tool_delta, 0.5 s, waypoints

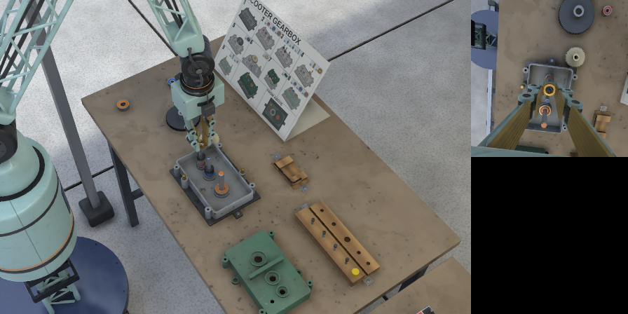R -99 1397 1120, -1 100 2, 83 -1 55, 25. Camera 1547, 0 80 60, 100 0 0

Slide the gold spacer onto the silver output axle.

R398501496501498500475
